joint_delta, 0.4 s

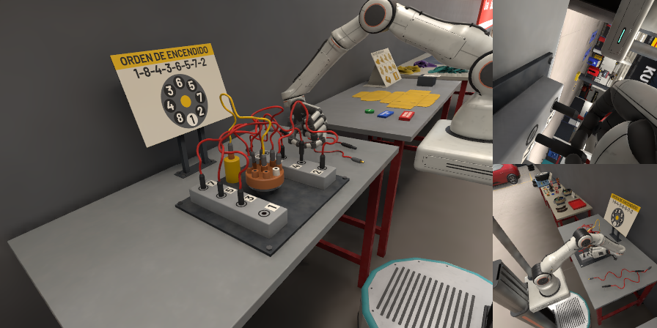R joints -2 57 81 -87 -132 -3, 519 240 945, -14 94 -32, -99 -16 -3, 1, tips 24 50 155, 26 80 157, 9 65 86, -15 62 77, -32 61 70. Torso joints 587. Base. Camera 40 1052 1328, 61 -67 -43, -76 -65 -7

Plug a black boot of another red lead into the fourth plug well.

R501510491519480516499t502514493i502487493m500499502r500500502l501499501
